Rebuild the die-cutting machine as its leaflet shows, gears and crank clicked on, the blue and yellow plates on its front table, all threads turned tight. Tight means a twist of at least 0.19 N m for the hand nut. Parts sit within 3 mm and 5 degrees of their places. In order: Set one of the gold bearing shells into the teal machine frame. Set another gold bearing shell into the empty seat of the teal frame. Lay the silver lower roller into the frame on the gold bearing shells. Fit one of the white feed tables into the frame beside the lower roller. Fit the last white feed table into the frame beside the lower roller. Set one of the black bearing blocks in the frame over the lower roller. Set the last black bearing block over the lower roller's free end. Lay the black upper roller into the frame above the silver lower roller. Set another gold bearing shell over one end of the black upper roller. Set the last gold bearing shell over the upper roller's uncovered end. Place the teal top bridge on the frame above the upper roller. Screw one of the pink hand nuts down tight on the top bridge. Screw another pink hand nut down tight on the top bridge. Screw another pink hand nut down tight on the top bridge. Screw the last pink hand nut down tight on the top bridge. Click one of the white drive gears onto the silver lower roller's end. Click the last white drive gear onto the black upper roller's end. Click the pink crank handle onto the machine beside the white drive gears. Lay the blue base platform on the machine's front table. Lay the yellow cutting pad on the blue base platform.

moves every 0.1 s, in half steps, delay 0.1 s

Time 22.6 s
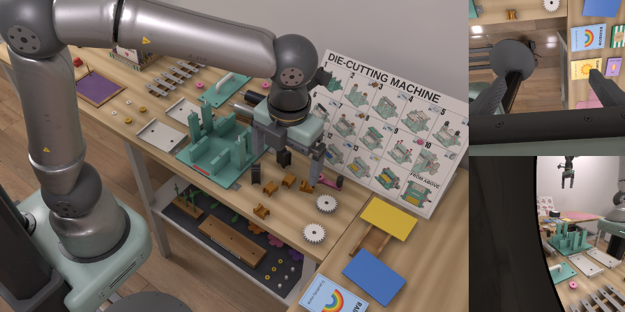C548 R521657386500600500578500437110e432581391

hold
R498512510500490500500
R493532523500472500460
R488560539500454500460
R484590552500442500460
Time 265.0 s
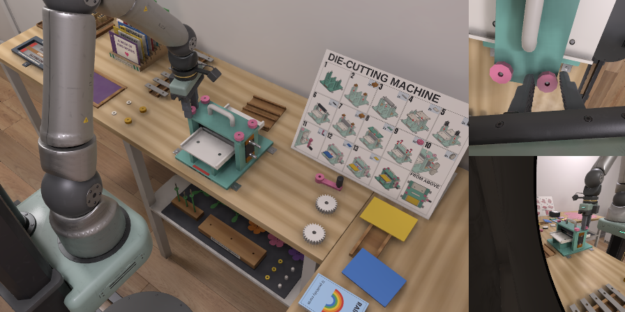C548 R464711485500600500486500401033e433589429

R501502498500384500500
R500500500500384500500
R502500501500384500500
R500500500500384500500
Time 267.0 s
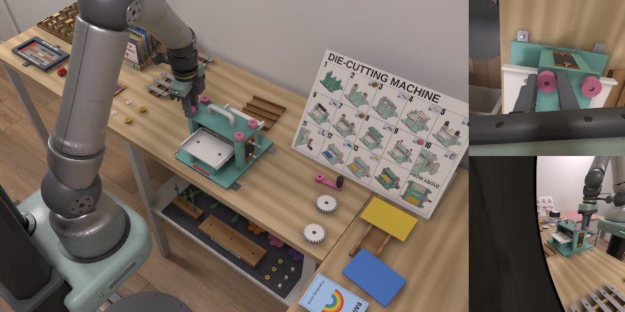C548 R465712485500600500562500579025e447590422

R502500501500616500500
R502500501498618499500
R502500501498616499500
R502500501500616500500
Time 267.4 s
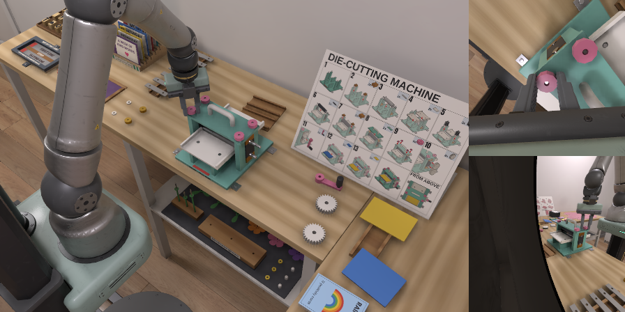C548 R465712485500600499600500501025e441590425

R502500501500616500500
R502500501500616500500
R502498501500618500500
R502498501500618500500
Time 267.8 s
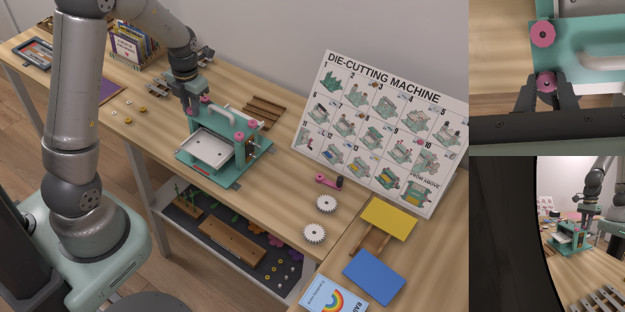C548 R464712485499600500563500423025e436589427

R502498501498616499500
R502498501498616499500
R502498501500616500500
R503498499500616500500
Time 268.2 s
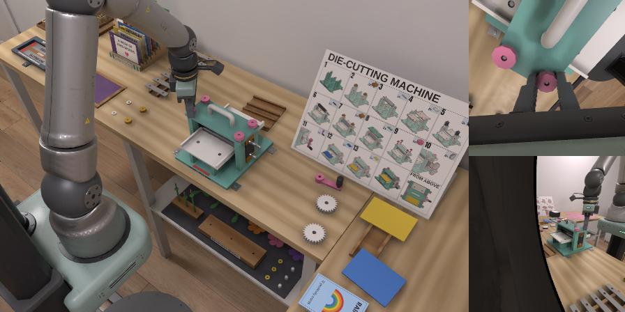C548 R464712485499600500479500402025e432589430

R503498499498616499500
R503498499498616499500
R503498499498618499500
R503498499498616499500e482502509
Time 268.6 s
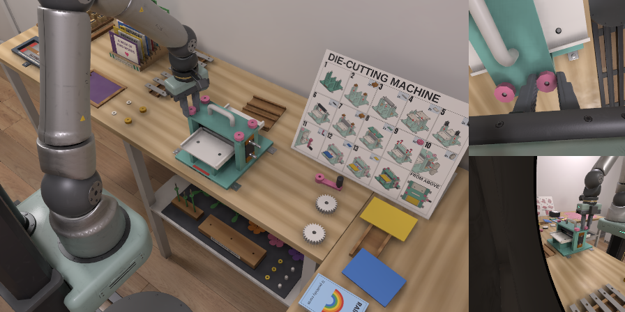C548 R464712485499600500411499455025e427590433

R501498498498616499500
R500498500500608500500
R500498500500568500500
hold
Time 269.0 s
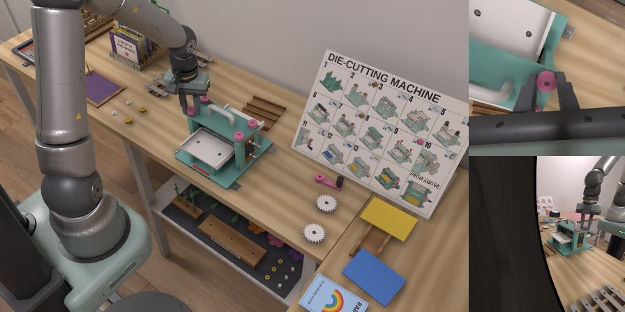C548 R465712485500600501406499535025e423590435

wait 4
R500496500
hold
hold
R500496500500454500510
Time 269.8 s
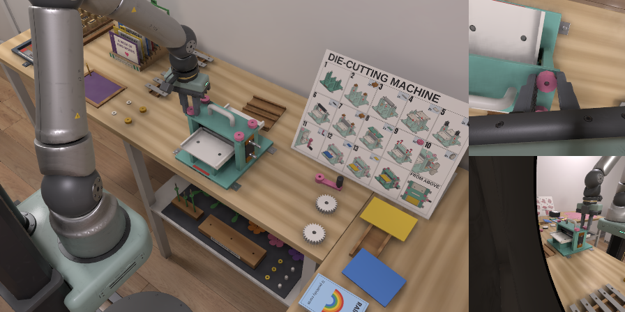C548 R465712485500600500408500538025e423590435

R500496500500406500509
R500496500500390500500
R498500499500390500500
R500500500500390500500
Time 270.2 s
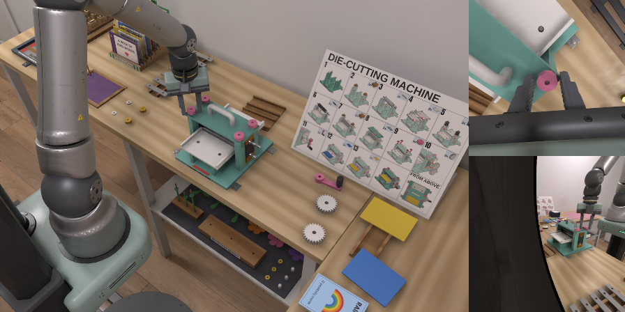C548 R465711485500600500407500463034e427589432

R501500498500390500500
R501502498500390500500
R498502499500390500500
R500500500500390500500
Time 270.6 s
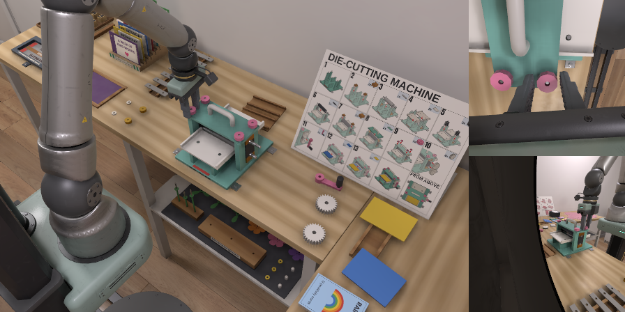C548 R465712485500600500467500406034e432589430

R500500500500390500500
R500500500500390500500
R500500500500390500500
R501500498500390500500
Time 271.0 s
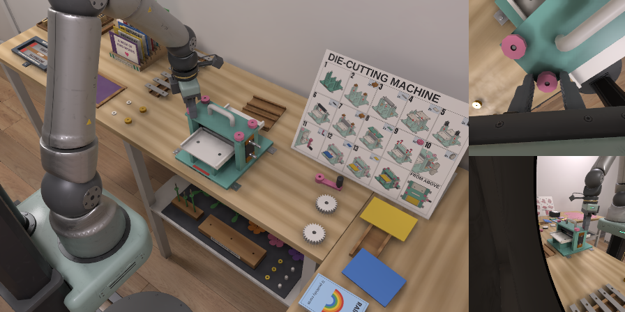C548 R465711485500600500549500413034e436589427

R501500498500390500500
R500500500498390499500
R500500500498390499500
R499500502500392500500
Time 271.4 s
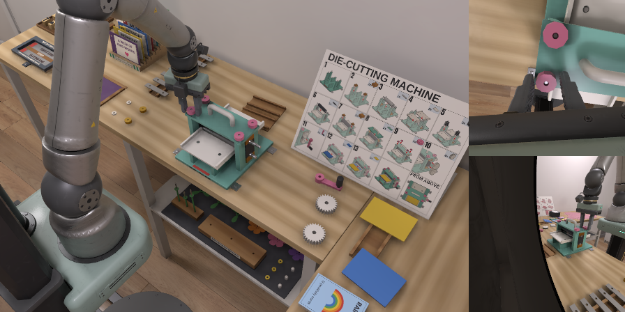C548 R465711485500600499598499480034e440589425

R500500500500392500500
R500502500500390500500
R500500500500388500500
R502500501500390500500e532506484
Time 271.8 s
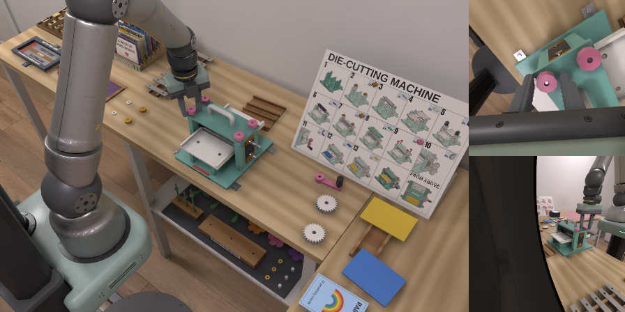C548 R465712485501600500580500560034e445590423

R500500500500390500500
R500500500500390500500
R499500502500390500500
R500502500500390500500
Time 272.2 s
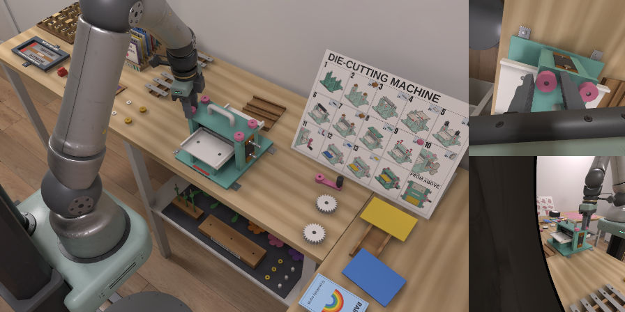C548 R465712485501600500508500600034e452592419

R500502500500406500483
R500500500500486500500
R499500502500572500500
R500500500500608500500
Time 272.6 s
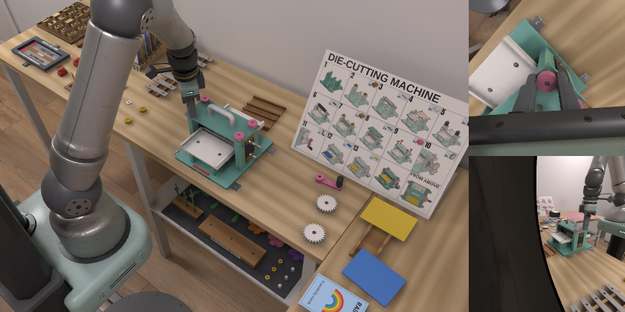C548 R465712485500600500495500600026e453592419

R500500500500616500500
R500500500500616500500
R499500502500614500500
R499500502500614500500
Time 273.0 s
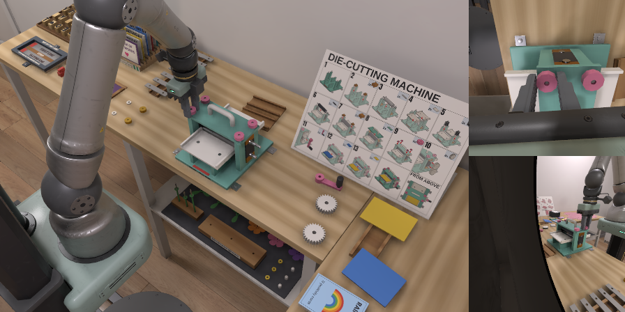C548 R465712485500600500574500567026e446590422

R501500503500614500500
R501500503500614500500
R501500503500614500500
R502500501500614500500
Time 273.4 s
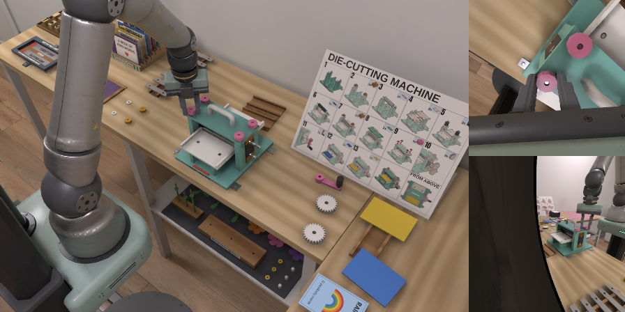C548 R465712485500600499599500486026e441590425

R502498501500608500500
R502498501500566500500
R502498501500522500500
hold
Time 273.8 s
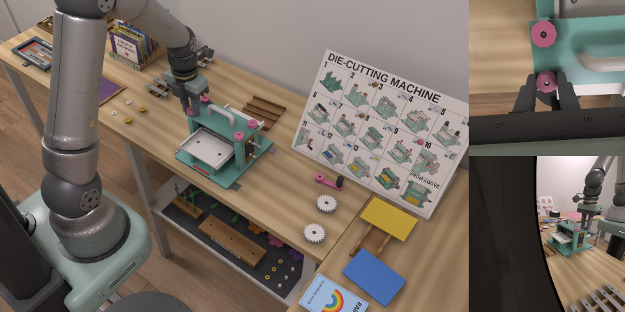C548 R464712485500600499579500439026e438589427

hold
R502498501500544500500
R502498501500590500500
R502498501500606500500
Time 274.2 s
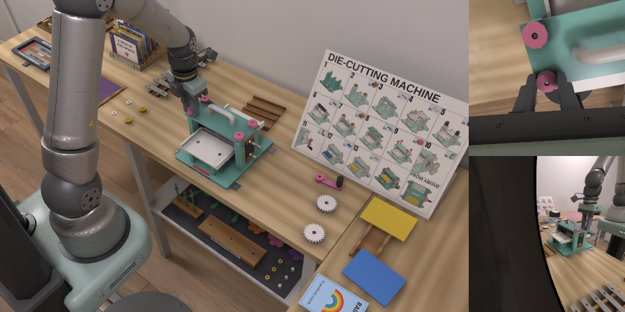C548 R464712485500600499554500416026e436589428

R502498501500602500500
R502498501500576500500
R502498501500548500500
R502498501500538500500
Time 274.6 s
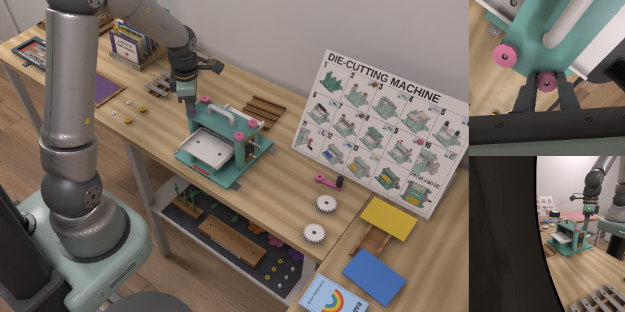C548 R464712485500600500498500400026e433589429

R502498501500536500500
R502498501500534500500
R502498501500534500500
R502498501500536500500
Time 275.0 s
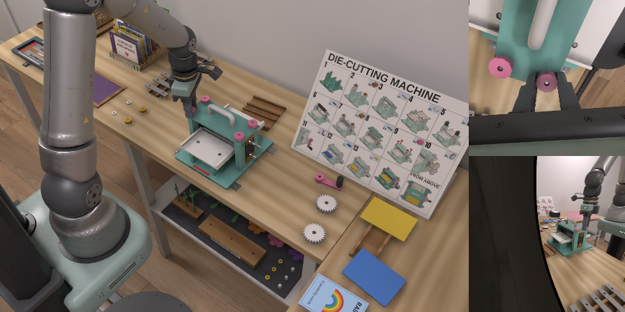C548 R464712485499600500471500404026e432589430

R500498500500536500500
R500500500500500500500
hold
hold
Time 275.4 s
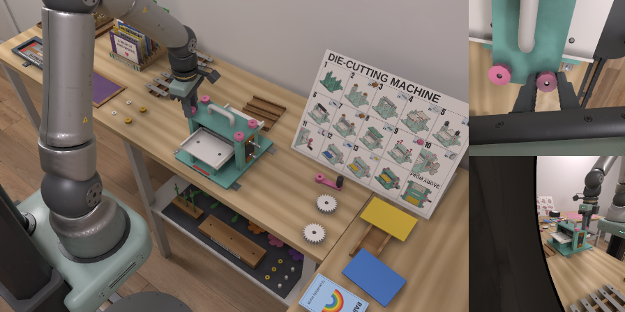C548 R464712485499600500463500407026e431589430

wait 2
R500500500500502500500
R500500500500522500500
R500500500500544500500
R500500500500554500500
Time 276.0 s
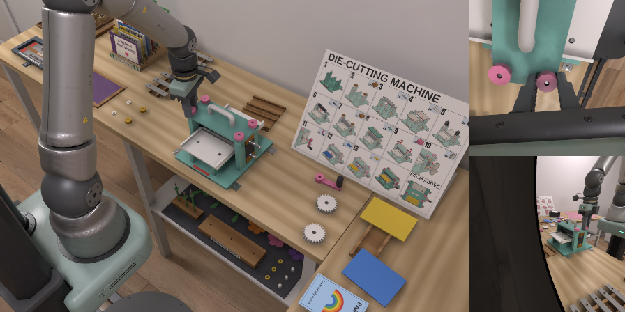C548 R464712485499600500454500411026e431589431

R500500500500556500500
R500500500500556500500
R500500500500556500500
R500500500500556500500
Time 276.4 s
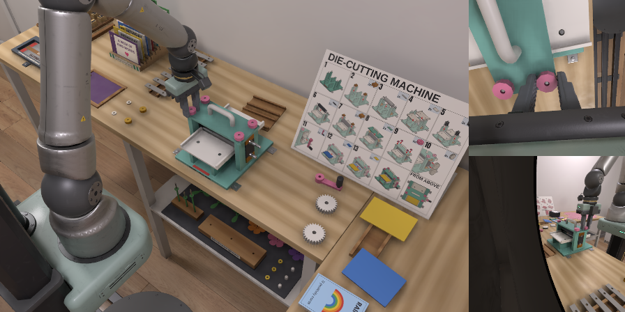C548 R464712485499600500422500437026e428589432

R499500502500554500500
R500500500500554500500
R502500501500550500500
R500500500500532500500
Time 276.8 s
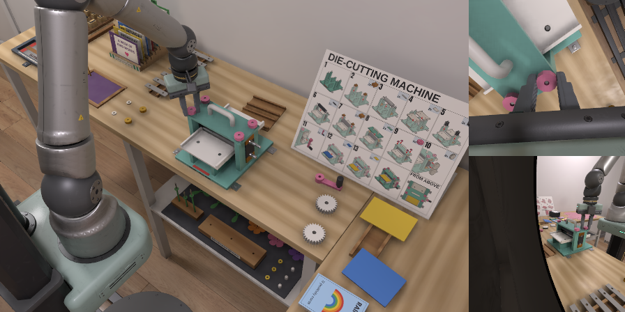C548 R464712485500600501404500473025e426590433

R500500500500514500512
hold
hold
hold
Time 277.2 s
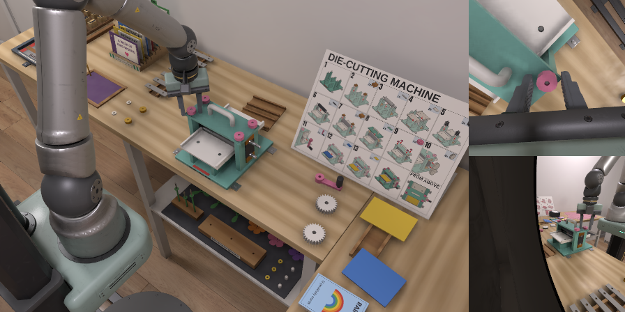C548 R464712485500600501401500483036e426590433

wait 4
R500502500
hold
hold
R500500500500464500497
R501498498498430499500
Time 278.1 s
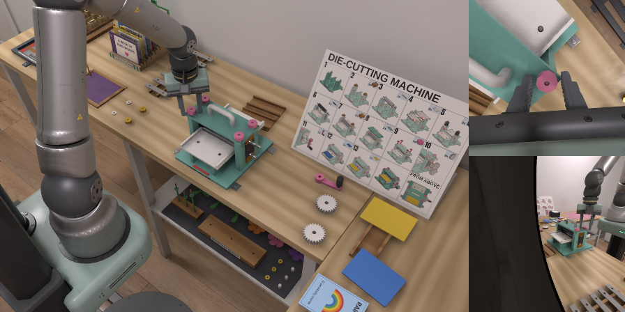C548 R464712485500600500404500472033e426590433

R501498498498420499500
R501498498500424500500
R503498499500454500500
R500500500500484500483
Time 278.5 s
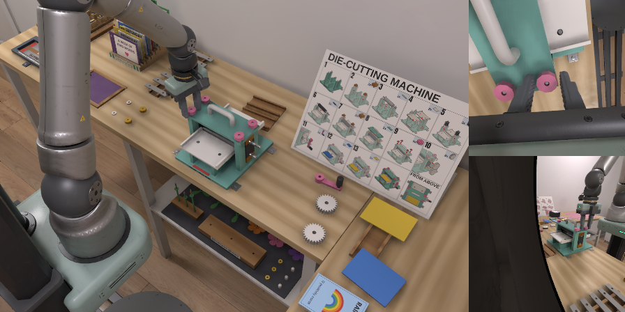C548 R465712485500600500430500429033e429589431

hold
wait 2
R500500500500504500500
R499500502500524500500
R499500502500548500500
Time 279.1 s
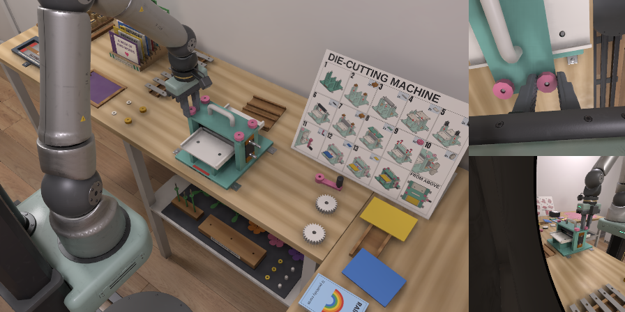C548 R465712485500600500426500432026e428589431

R500500500500558500500
R500500500500558500500
R500500500500556500500
R500500500500556500500
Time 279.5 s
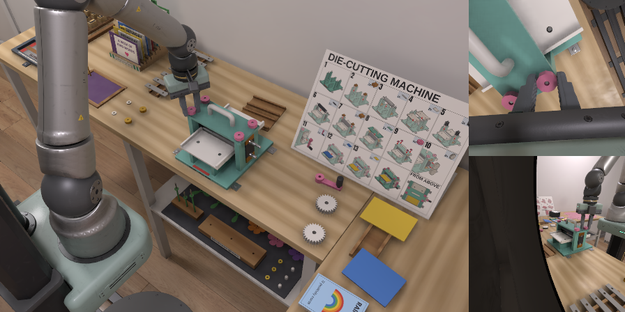C548 R465712485500600500405500469025e426590433

R500500500500554500500
R500502500500556500500
R500502500500558500500
R500500500500554500500
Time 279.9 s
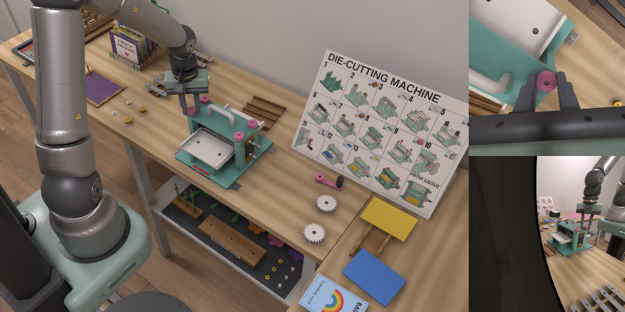C548 R465712485500600500400500509026e424590434

R500500500500536500500
R500500500500514500510
hold
hold
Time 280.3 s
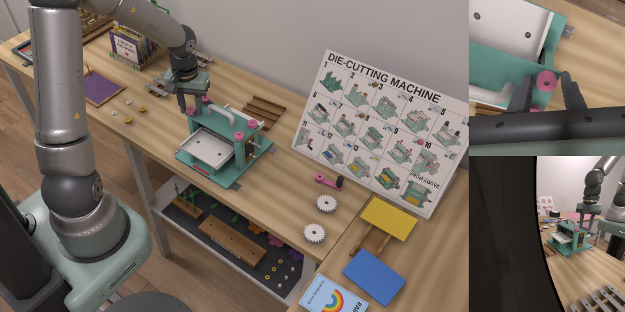C548 R465712485500600500403500524036e423590435

hold
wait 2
R500474500
R501444498
R504418497498500499500
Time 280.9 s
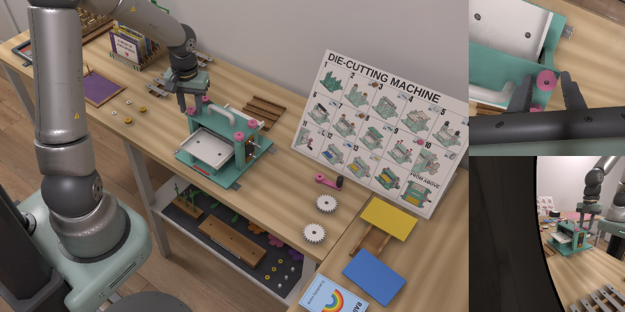C548 R465708485500600500403500524036e422588431

R512410493496498500534
R549438472491496500500
R586476448487492500500
R606506439485490499500
